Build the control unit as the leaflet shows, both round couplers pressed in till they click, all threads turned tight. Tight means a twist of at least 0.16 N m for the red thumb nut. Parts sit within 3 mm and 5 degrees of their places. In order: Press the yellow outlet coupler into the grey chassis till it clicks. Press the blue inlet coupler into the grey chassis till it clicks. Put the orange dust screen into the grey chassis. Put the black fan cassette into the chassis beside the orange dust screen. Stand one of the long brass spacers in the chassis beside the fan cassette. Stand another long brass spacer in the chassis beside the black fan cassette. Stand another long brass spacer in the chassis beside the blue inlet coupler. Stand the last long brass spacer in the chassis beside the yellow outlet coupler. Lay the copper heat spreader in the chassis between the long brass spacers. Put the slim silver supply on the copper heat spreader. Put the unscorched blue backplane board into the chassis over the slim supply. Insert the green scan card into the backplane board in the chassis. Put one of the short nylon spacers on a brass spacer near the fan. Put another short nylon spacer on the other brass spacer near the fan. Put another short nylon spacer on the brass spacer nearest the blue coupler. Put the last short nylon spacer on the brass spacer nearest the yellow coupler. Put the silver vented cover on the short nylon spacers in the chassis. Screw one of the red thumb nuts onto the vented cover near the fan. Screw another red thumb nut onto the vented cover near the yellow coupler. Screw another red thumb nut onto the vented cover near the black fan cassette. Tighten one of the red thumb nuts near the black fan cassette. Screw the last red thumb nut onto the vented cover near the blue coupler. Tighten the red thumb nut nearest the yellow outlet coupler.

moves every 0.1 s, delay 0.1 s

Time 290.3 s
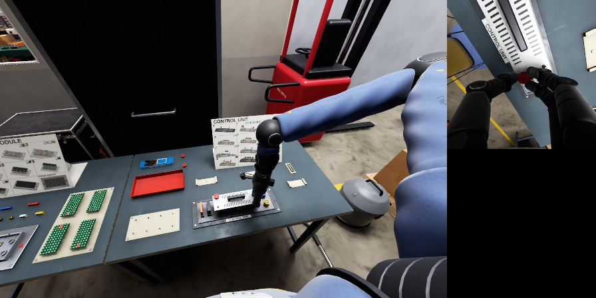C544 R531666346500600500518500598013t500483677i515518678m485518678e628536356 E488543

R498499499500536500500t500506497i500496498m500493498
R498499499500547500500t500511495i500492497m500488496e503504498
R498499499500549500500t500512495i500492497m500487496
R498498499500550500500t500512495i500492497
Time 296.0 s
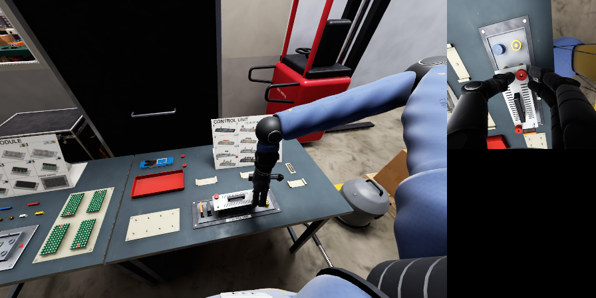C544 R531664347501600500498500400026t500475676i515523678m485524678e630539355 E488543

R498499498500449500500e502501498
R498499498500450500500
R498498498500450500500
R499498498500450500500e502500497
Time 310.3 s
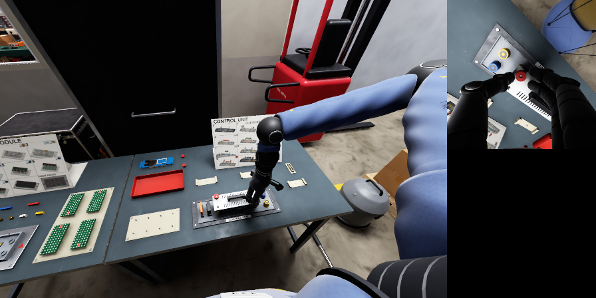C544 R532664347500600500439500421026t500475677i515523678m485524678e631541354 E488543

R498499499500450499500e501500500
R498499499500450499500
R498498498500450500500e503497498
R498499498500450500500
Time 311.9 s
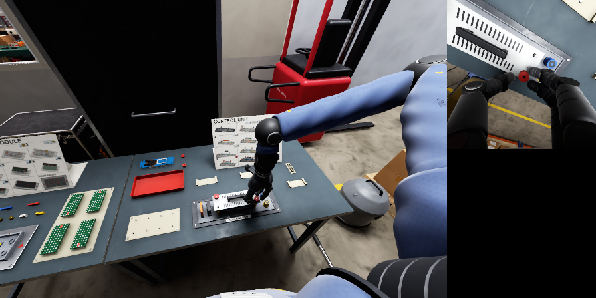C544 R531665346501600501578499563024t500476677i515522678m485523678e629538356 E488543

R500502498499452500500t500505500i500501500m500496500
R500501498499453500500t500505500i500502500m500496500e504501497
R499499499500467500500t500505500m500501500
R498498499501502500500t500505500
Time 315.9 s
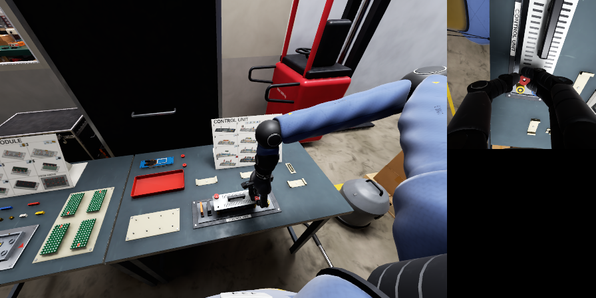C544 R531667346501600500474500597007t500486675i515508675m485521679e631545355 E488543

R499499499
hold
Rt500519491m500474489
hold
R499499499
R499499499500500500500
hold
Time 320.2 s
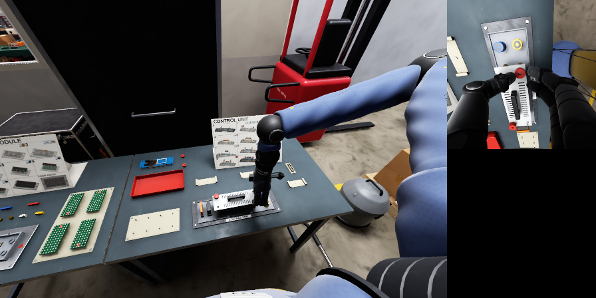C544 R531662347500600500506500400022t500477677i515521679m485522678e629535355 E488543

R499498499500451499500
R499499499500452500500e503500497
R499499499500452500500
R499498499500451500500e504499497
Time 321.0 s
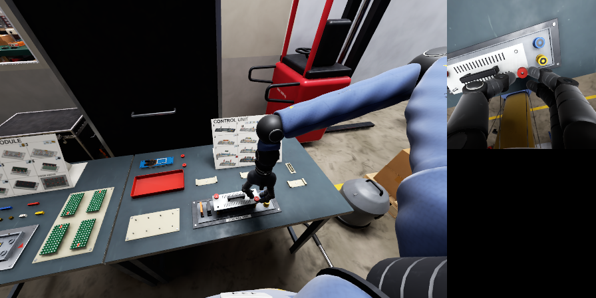C544 R531662347500600500600500492022t500477677i515521678m485521678e629534355 E488543

R499499499500460500500e504500497
R499499499500470500500
R499499499500478500500
R499498499500482500500
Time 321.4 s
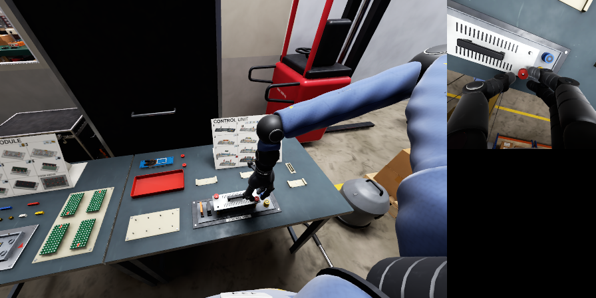C544 R531662347500600500588500547022t500477677i515521678m485521678e628533355 E488543

R499498499500485499500
R499499499500491499500
R499499499500497500500
hold
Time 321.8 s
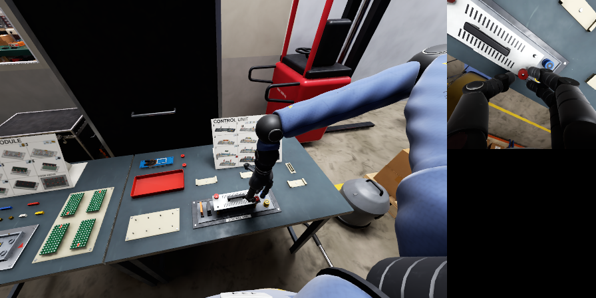C544 R531662347501600500576499565022t500477677i515521678m485521678e628533356 E488543

hold
R499499498
R499501498
R499504499
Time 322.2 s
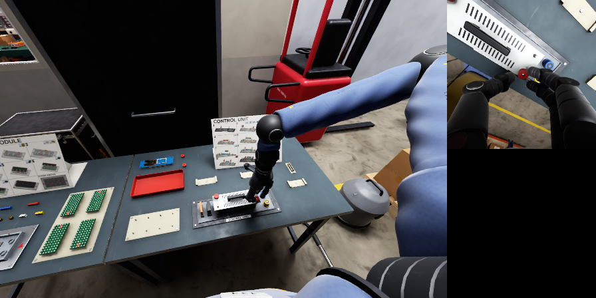C544 R531662347500600500576500565022t500477677i515521678m485521678e628533355 E488543

R500505499
R500505499
R499504499
R499505499
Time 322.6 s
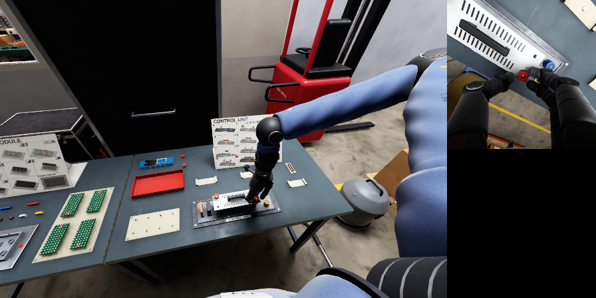C544 R531665347500600500576500565022t500477677i515521678m485521678e628535356 E488543

R499504498e502502499
R499504498
R499502499
hold
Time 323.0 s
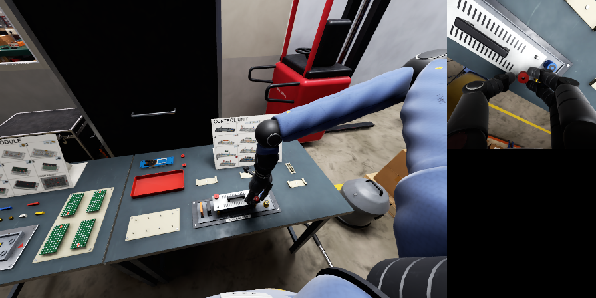C544 R531667347500600500576500565022t500477676i515521678m485521678e628536356 E488543

R499499499
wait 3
Rt500501500
hold
Rt500505500i500496500m500494499
R498500499500500500500
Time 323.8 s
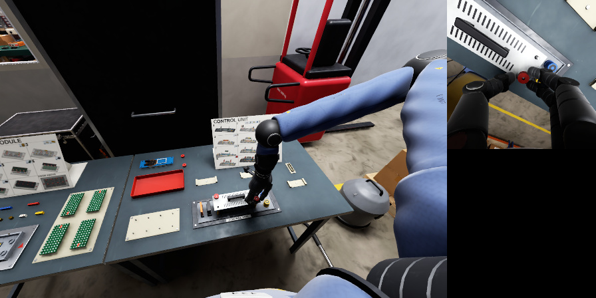C544 R531667347500600500576500565021t500478676i515521678m485521678e628536356 E488543

Rt500504500i500496500m500498499
Rt500504500i500501500m500499499
R498501499500504500500t500506498i500496499m500494498
R498501500500514500500t500513494i500489496m500488496
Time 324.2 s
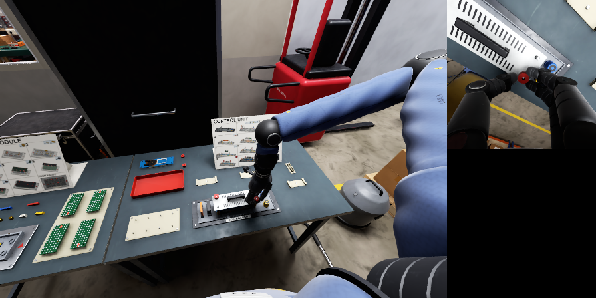C544 R531667347500600500577500564015t500482677i515519678m485520678e627536357 E488543

R498500500500524500500t500519490i500482493m500482493
R498500500500531500500
R498499500500535500500t500518491m500484494e502503498
R498499500500536500500t500518492i500487495
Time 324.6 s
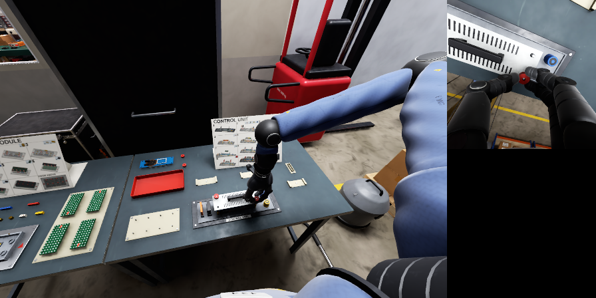C544 R530667347500600500592500539009t500485675i515515677m485517677e628537356 E488543

R498499500500537500500m500483494
R499499500501537500500e505502497
R499499500501537500500
R499500499500538500500
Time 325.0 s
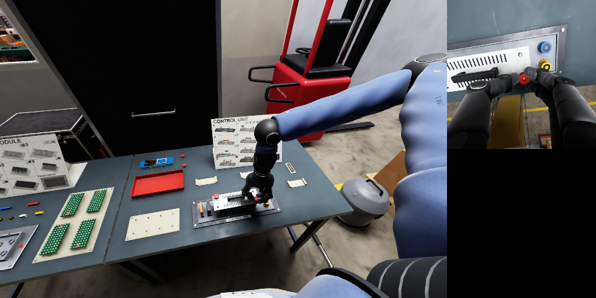C544 R530667348500600500599500489009t500485675i515514677m485519678e628537356 E488543

R499500498500537500500i500491496e505504497
R499500497500537500500
R499500497500535500500i500495498m500477492
R499500496501532500500t500517492m500479493e508505496
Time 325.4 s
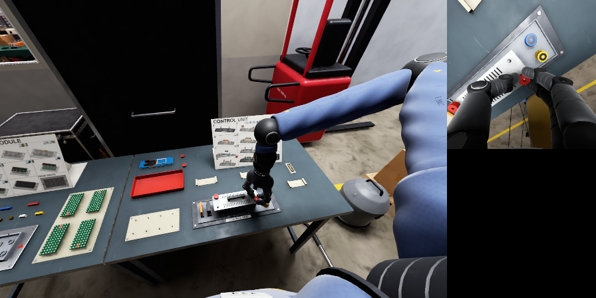C544 R531667349501600500580499440006t500486675i515509675m485521678e628538356 E488543

R498500496501525501500i500499499m500476491e506502496
R497500495500514501500i500495497m500479493e504501497
Re503502498
Rt500518491i500500501
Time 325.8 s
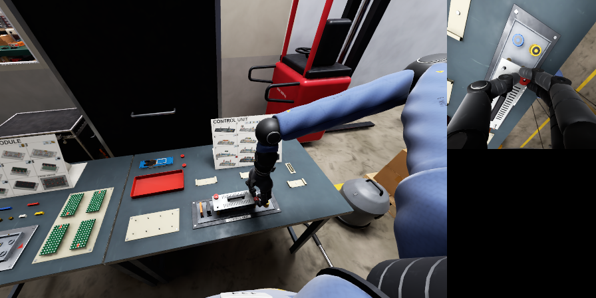C544 R531667349500600500556500417004t500486675i515503672m485521678e628538355 E488543

hold
R499499499500500500500
Ri500500501
R499499498i500499500m500478492
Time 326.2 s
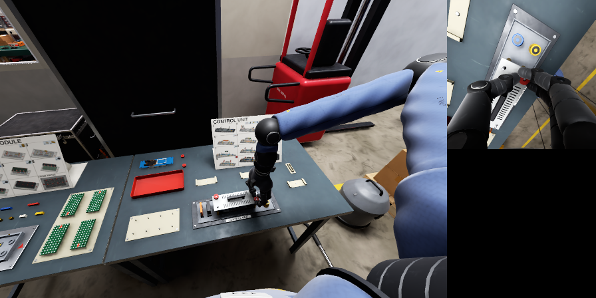C544 R531667349500600500555499417004t500486675i515503672m485521679e629538356 E488543

hold
R500499499500500500500
hold
hold
hold
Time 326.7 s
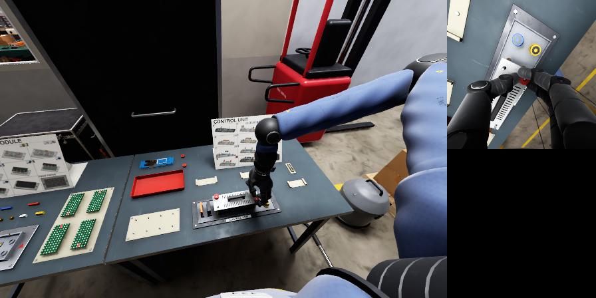C544 R532667349501600499556499417003t500486675i515502672m485521679e629538356 E488543

Rt500515494m500482494
Rt500506498m500493498
Rt500499500i500501500m500501500
Rt500498499i500502500m500502500
Rt500497499i500504500m500503499
R499499499t500497500i500505501m500504500
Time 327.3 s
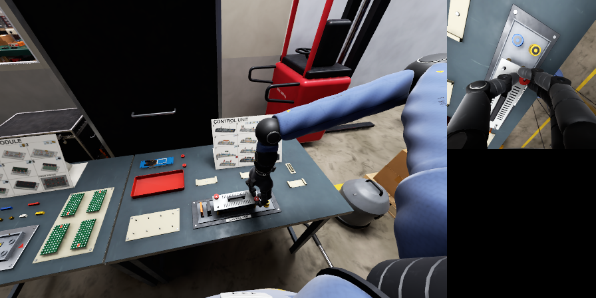C544 R532667349500600499555499417007t500484675i515503671m485524679e629538356 E488543

Rt500495501i500514504m500503499
Rt500495501i500519506m500501499
Rt500496501i500523507m500497499
R498495495t500497501i500524508m500496500
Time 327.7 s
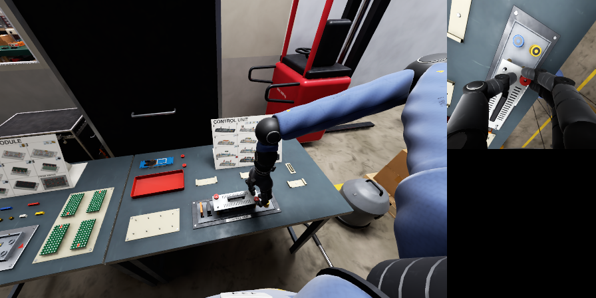C544 R532667349501600500555499417022t500478676i515518676m485526678e629538355 E488543

R497490494500499501500i500511503m500496500
R497488495500488501500i500498500
R498492497500474500500t500501500i500494499m500498500
R498495498500463500500t500503499i500495498m500498499e502496498
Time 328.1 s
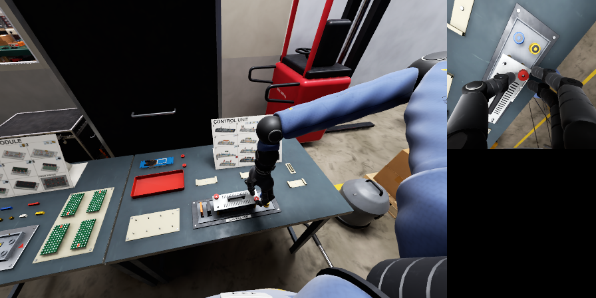C544 R531664348500600500565500424026t500476677i515527679m485523678e630537355 E488543

R498496498500458500500t500501500i500496499m500499500e503495498
R499496497500455500500e502496498
R499497497500455500500e503499498
R499499497500455500500t500499500
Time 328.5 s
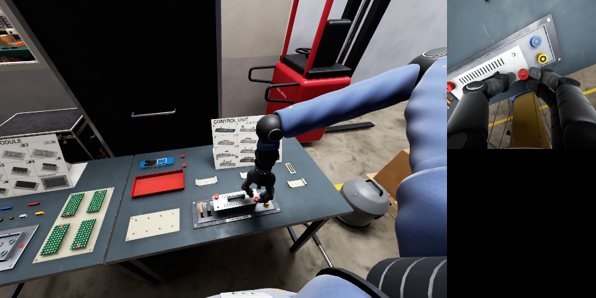C544 R531663348500600500597500475022t500478676i515522678m485521678e629534355 E488543

R499499497500456500500
R499499497500459500500e503499498
R499498498500464500500
R499498498500471500500
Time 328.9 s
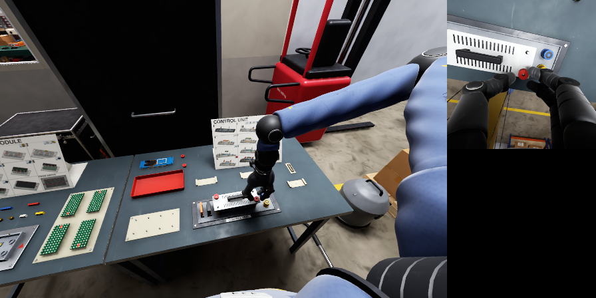C544 R531663347500600500593500536022t500477676i515522678m485521678e628534355 E488543

R499499498500478500500
R499499498500484500500
R499499499500489500500
R499499499500494500500
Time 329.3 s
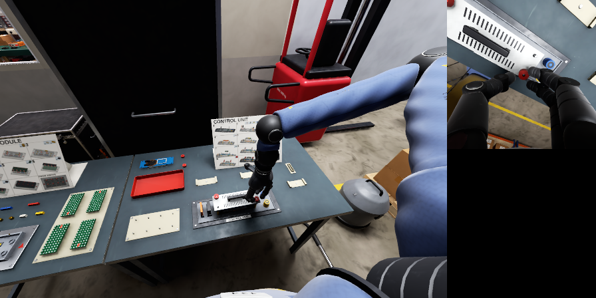C544 R531663347500600500578500562022t500477676i515522678m485521678e628534356 E488543

hold
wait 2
R500500499
R500503499
R500505499501500500500t500501500e505502498
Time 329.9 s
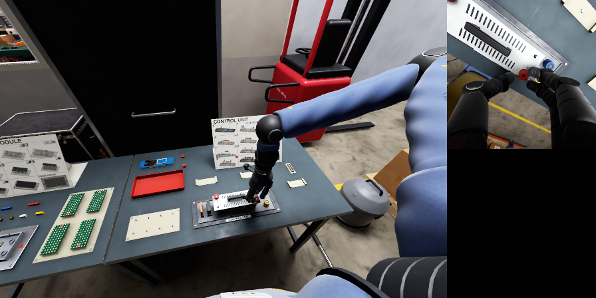C544 R531663347500600500576500565022t500477676i515522678m485521678e629535356 E488543

R500505498t500502500i500499500m500498500
R500504499t500501500i500500501m500499500
R499504499i500499500
R499504499t500499500m500501500
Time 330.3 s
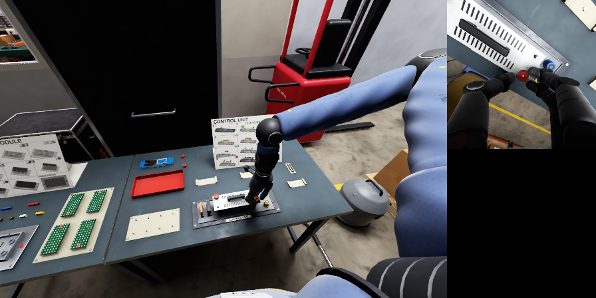C544 R531665347500600500576500565020t500478676i515522678m485520678e628535356 E488543

R499504498
R499502499
R499500499
R499500499
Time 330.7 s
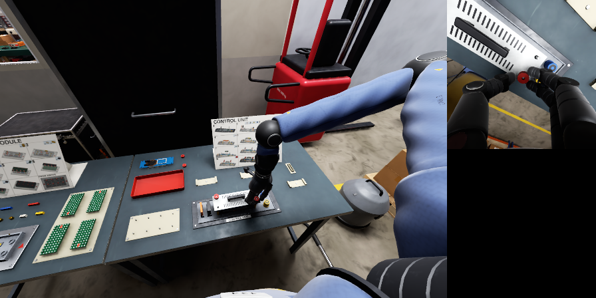C544 R531667347500600500576500565021t500478676i515521678m485521678e628537356 E488543

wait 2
Rt500504500i500496500m500495500
hold
Ri500496500m500495500
R498500498t500504500i500496500m500500499
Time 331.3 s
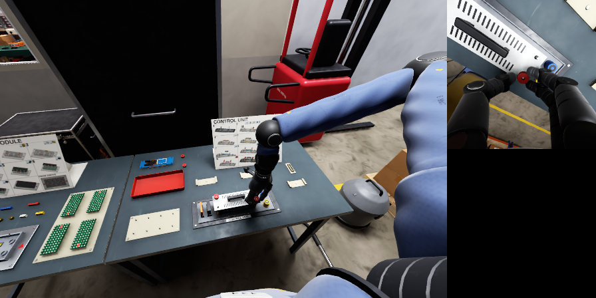C544 R531667347500600500576500565016t500481676i515518678m485519679e628537356 E488543

Rt500499500i500495500m500501499
Rt500507497i500494498m500491497
Rt500516493i500487495m500483495
R499500498t500524488i500481491m500479492
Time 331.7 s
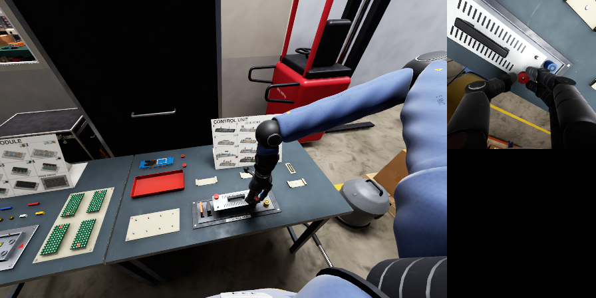C544 R531667347500600501576500565014t500482676i515517678m485518678e628537356 E488543

Rt500522489i500482492
Rt500522489
R499499499500506500500
R498499499500516500500
